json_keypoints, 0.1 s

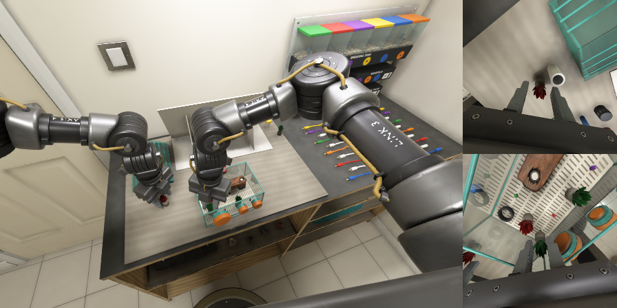R 412 11 898, -16 8 -98, -47 -88 0, 24. L 479 167 874, 0 0 -100, 82 -57 0, 41. Base. Head -9 49. Camera 128 -11 1463, 65 -10 -75, -15 -99 0
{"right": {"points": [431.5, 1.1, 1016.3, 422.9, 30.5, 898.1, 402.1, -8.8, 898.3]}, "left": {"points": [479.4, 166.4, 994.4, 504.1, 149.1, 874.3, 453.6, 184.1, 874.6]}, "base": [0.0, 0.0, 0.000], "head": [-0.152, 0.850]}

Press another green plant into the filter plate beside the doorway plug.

{"right": {"points": [430.0, 0.2, 1000.2, 416.3, 19.2, 882.0, 406.6, 0.8, 882.0]}, "left": {"points": [479.0, 166.6, 989.7, 504.0, 149.2, 869.6, 453.4, 184.1, 869.7]}}
